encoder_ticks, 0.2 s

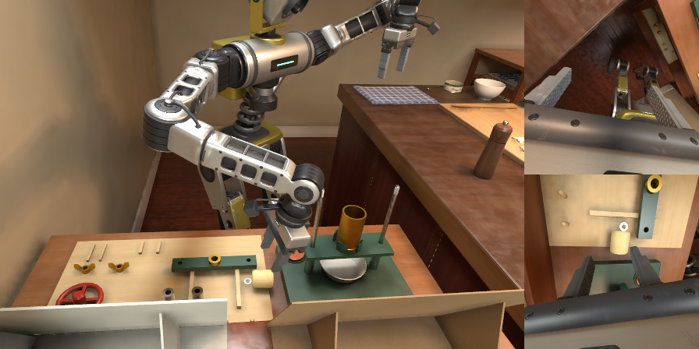R joints 85 59 -99 89 -91 92 -36, 420 -364 140, -23 -10 -97, -89 41 17, 52. L joints 137 64 -103 119 -58 105 -122, 318 256 410, 0 0 -100, 0 -100 0, 110. Torso joints 434. Base. Camera 775 -802 703, -57 63 -54, 72 69 5
3011,2723,926,3066,1013,3089,1642,52,3606,2771,872,3404,1393,3242,656,110,434,0,0,2048

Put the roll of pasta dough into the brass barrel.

2966,2698,922,3036,1029,3061,1743,52,3606,2771,872,3404,1393,3242,656,110,434,0,0,2048
